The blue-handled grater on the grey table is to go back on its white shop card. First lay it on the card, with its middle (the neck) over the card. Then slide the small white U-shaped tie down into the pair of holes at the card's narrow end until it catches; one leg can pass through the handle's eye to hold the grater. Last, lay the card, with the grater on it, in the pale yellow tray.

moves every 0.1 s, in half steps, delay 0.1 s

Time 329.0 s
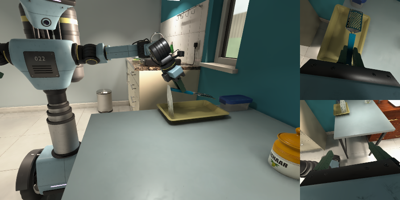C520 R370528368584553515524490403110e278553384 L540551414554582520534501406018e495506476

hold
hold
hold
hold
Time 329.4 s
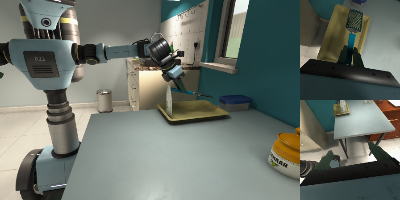C520 R370528368584553515524490403110e278553384 L540551414554582520534501406018e495506476

hold
L496502499498500507500
L493506498495500512500
L493508498493500514500
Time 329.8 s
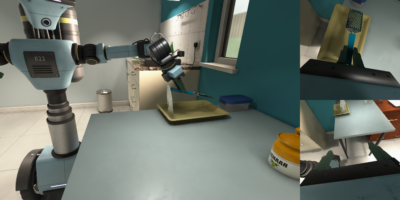C520 R370528368584553515524490403110e278553384 L539551414552583520534501406018e495506476

L493510498494500516500
L493510496494500516500
L493508496496500516500
L493508498496500516500
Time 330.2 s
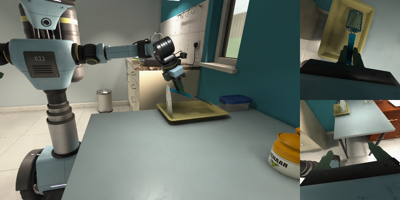C520 R370528368584553515524490403110e278553384 L538553413542589516534500406018e495506477

L493508498495500514500
L496504499496500507500
hold
hold
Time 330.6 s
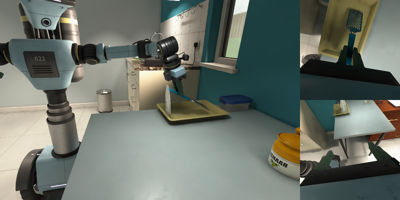C520 R370528368584553515524490403110e278553384 L537555413534593513535501406018e495506477

hold
hold
L504482501501504502500
L511466501499506504500
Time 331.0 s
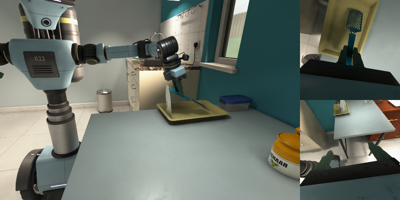C520 R370528368584553515524490403110e278553384 L537555413534593513534500406018e495506477

L519462503499512502500
L530470505501516502500
L541478506501520502500
L547484506498526501500
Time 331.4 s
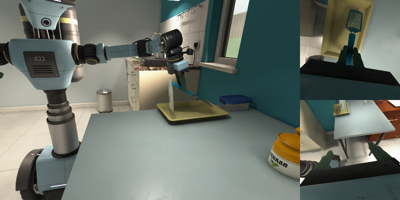C520 R370528368584553515524490403110e278553384 L541548413532594510527501404018e495505476

L551490507498530501500
L554494509500530500500
L555500506500532500500
L557506506499532498500
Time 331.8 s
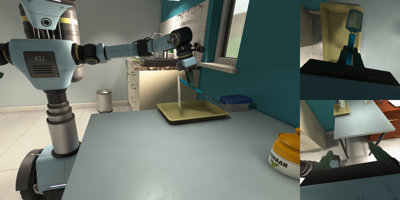C520 R370528368584553515524490403110e278553384 L552545415532595503506501400018e494504476

L555510506499532498500
L551514505499532498500
L549516506499530498500
L545520505499528496500
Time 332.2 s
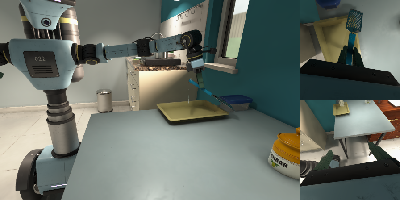C520 R370528368584553515524490403110e278553384 L564547416532595495482500402018e494504472

L538524504499524496500
L530526505499518496500
L521526503499512496500
L515524500499510496500
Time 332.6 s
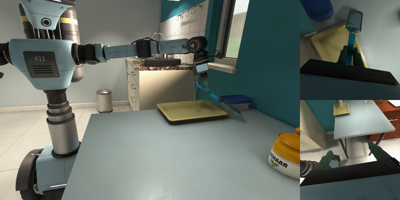C520 R370528368584553515524490403110e278553384 L572552418532594489465501406018e494505468

L506514500
hold
L500500500
hold
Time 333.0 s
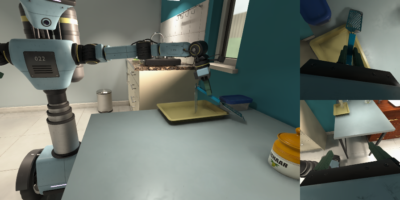C520 R370528368584553515524490403110e278553384 L574556418533593487461501408018e494507467

hold
hold
hold
hold
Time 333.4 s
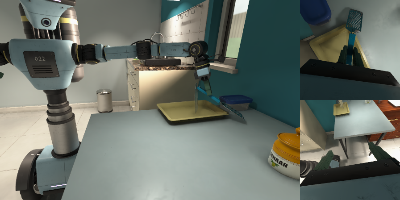C520 R370528368584553515524490403110e278553384 L574556418533593487461501408018e494507467

hold
hold
hold
hold
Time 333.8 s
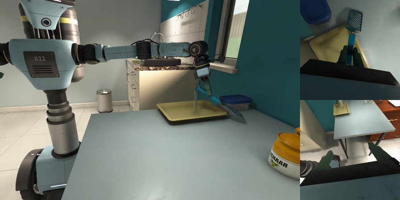C520 R370528368584553515524490403110e278553384 L574556418533593487461501408018e494507467

hold
hold
hold
hold
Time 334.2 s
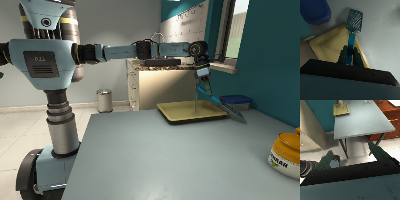C520 R370528368584553515524490403110e278553384 L574556418533593487461501408018e494507467

hold
hold
hold
hold
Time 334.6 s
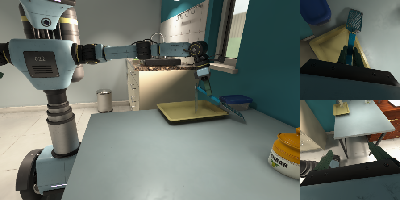C520 R370528368584553515524490403110e278553384 L574556418533593487461501408018e494507467

hold
hold
hold
hold
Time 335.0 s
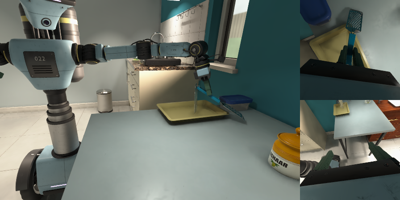C520 R370528368584553515524490403110e278553384 L574556418533593487461501408018e494507467

hold
hold
hold
hold
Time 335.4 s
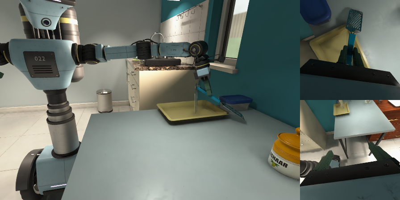C520 R370528368584553515524490403110e278553384 L574556418533593487461501408018e494507467

hold
hold
hold
hold
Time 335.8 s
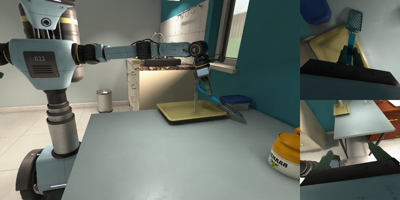C520 R370528368584553515524490403110e278553384 L574556418533593487461501408018e494507467

hold
hold
hold
hold
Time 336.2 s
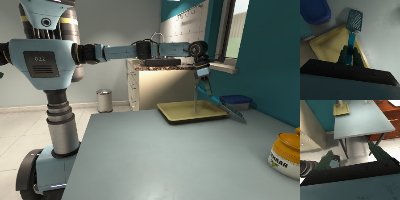C520 R370528368584553515524490403110e278553384 L574556418533593487461501408018e494507467

hold
hold
hold
hold
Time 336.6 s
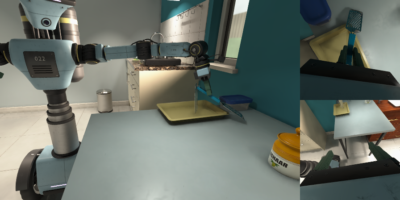C520 R370528368584553515524490403110e278553384 L574556418533593487461501408018e494507467

hold
hold
hold
hold
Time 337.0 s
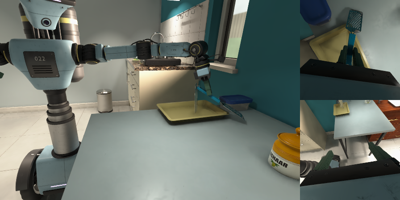C520 R370528368584553515524490403110e278553384 L574556418533593487461501408018e494507467

hold
hold
hold
hold
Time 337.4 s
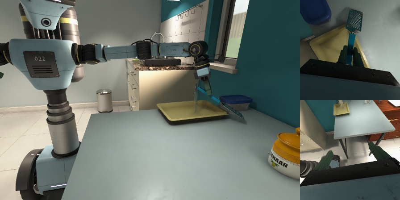C520 R370528368584553515524490403110e278553384 L574556418533593487461501408018e494507467

hold
L484502508499500498500
L465504517498500494500
L457504524496500491500
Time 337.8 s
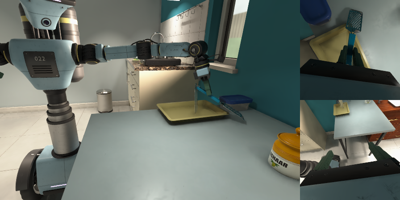C520 R370528368584553515524490403110e278553384 L573556418534593487461501408018e494507470

L456500522495500487500
L457500517495500487500
L457502517495500487500
L457506517495500489500e485546555
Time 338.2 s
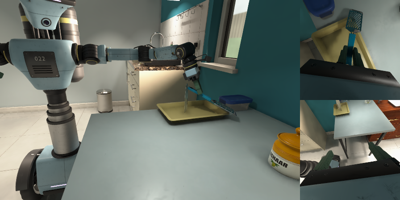C520 R370528368584553515524490403110e278553384 L563556423542589483461501408018e494514490

L457508519495500489500
L455516518495498487500
L452524521496496486500
L453530518494492485500
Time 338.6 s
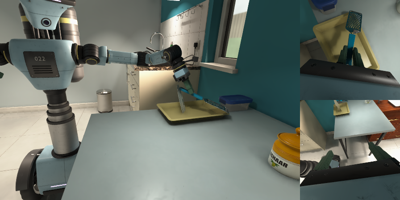C520 R370528368584553515524490403110e278553384 L553558426550584480462501407018e491524502

L458534513494486483500
L467538507495478483500
L475544500495474483500
L486550495495478481500
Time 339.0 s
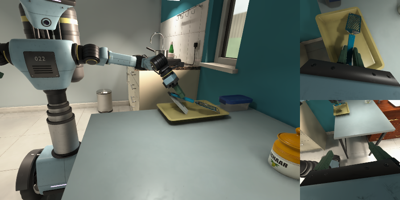C520 R370528368584553515524490403110e278553384 L544565429562577482472500404018e487529510

L495550495494486479500e509476487
L499532496496494486500e508478490
Le503492495
L500500500500500500500
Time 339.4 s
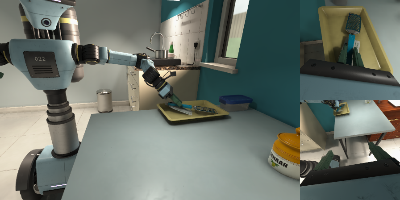C520 R370528368584553515524490403110e278553384 L542575429573567487483500401018e488526508

hold
L500500500
L500500500499500498500
L501508502500498494500
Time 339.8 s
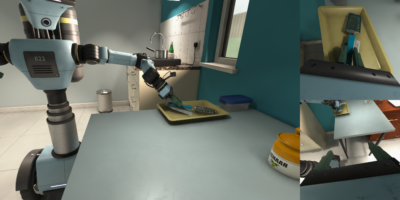C520 R370528368584553515524490403110e278553384 L542575429573567487483500401018e489526508

L499518504499498488500
L497520503499500488500
L497520503497502490500e502488499
L499518502498500492500e505482495
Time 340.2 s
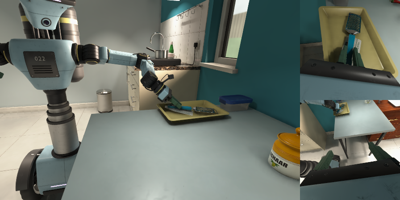C520 R370528368584553515524490403110e278553384 L542578429577562488484501401018e489525508

L500518500
L500514500
L500508500
L501506502500500500500
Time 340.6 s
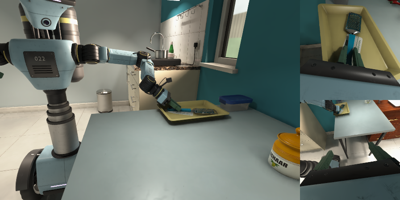C520 R370528368584553515524490403110e278553384 L541581430579559487483500401018e490523506

hold
hold
Le502490499
L501504502501500502528
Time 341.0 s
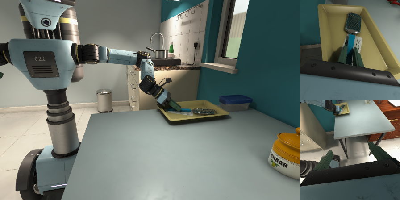C520 R369528368584553515524490403110e278553384 L541581429580559487483500401018e490523506

hold
hold
hold
L500496500
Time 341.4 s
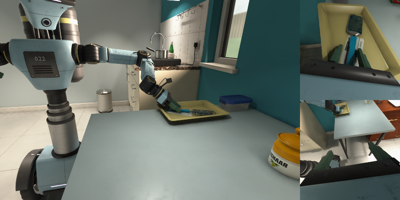C520 R370528368584553515524490403110e278553384 L541582430579560487483500401046e490522506

L496476501e499492504
L490452503e495490514
L481438505
L474434505500500500511
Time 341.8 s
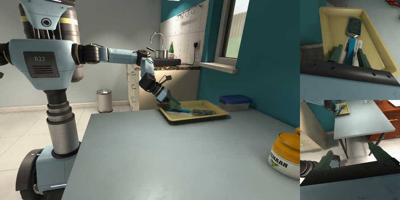C520 R370528368584553515524490403110e278553384 L540577430579560487483500401046e489520508

L469432506
L467430507500500500519
L463428508
L458428507500500500509
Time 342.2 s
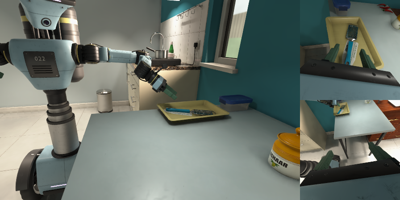C520 R370528368584553515524490403110e278553384 L534562431579560487483500401066e487520512

L456426507e497506505
L460432506e500506500
L476458504e501504496
L492486500
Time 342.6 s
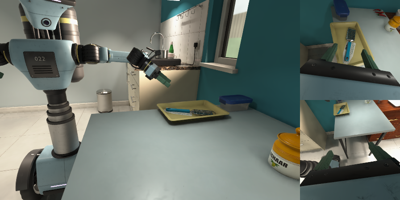C520 R370528368584553515524490403110e278553384 L525546433579559486483500401075e486521514

L500500500
hold
L500500500
hold
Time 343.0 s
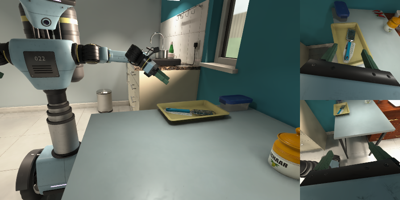C520 R370528368584553515524490403110e278553384 L524544433579559487483500401075e486521514

hold
hold
hold
hold
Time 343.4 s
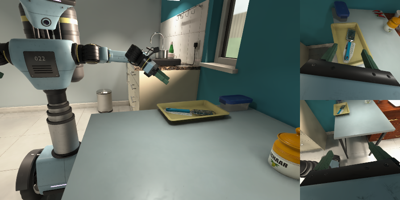C520 R370528368584553515524490403110e278553384 L524544433579559487483500401075e486521514

hold
hold
hold
hold
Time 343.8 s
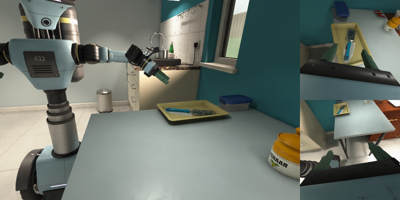C520 R370528368584553515524490403110e278553384 L524544433579559487483500401075e486521514

done
